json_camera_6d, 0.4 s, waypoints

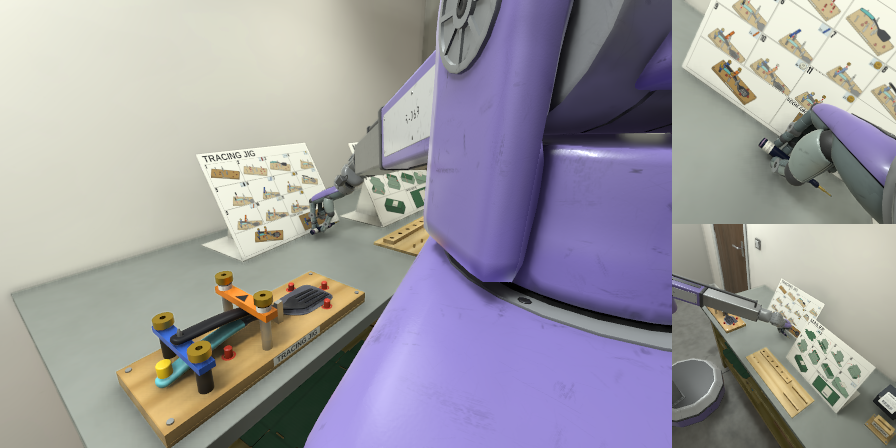R -52 8 979, -12 98 17, -86 -19 47, 11, tips 15 32 122, 23 59 122, 6 56 123, -8 28 64, -17 31 56. Base. Camera 358, -1 -95 -32
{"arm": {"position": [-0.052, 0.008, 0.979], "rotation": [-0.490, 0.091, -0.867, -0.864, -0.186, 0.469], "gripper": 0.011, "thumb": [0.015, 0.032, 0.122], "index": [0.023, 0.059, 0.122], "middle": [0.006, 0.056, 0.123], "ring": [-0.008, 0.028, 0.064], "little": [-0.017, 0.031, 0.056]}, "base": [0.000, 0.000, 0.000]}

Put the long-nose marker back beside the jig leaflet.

{"arm": {"position": [-0.053, 0.013, 0.982], "rotation": [-0.479, 0.079, -0.874, -0.869, -0.185, 0.459], "gripper": 0.000, "thumb": [0.015, 0.047, 0.117], "index": [0.023, 0.057, 0.122], "middle": [0.006, 0.045, 0.116], "ring": [-0.008, 0.029, 0.064], "little": [-0.016, 0.031, 0.057]}, "base": [0.000, 0.000, 0.000]}
